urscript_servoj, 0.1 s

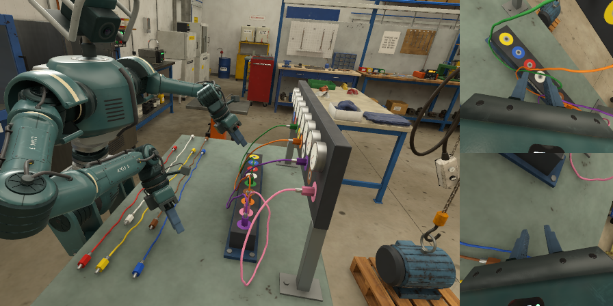R joints 72 58 -98 138 37 -87 46, 375 -217 64, 47 -13 -87, 54 -74 40, 32. L joints 78 33 -76 117 46 -106 112, 494 133 192, 57 20 -80, 57 -80 20, 32. Torso joints 481. Base. Camera 578 -759 562, -12 90 -42, 98 17 7
servoj([1.2578, 1.0086, -1.7174, 2.4102, 0.6448, -1.5165, 0.8069]) # right
rq_move(181) # right
servoj([1.3540, 0.5692, -1.3244, 2.0363, 0.8032, -1.8522, 1.9565]) # left
rq_move(181) # left
set_torso([0.481])
set_base([0.000, 0.000, 0.0000])

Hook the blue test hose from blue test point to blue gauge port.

servoj([1.3073, 1.0418, -1.7372, 2.4030, 0.7730, -1.5342, 0.6196]) # right
servoj([1.4398, 0.7230, -1.4929, 2.1780, 0.9051, -1.8471, 2.1954]) # left
set_torso([0.482])
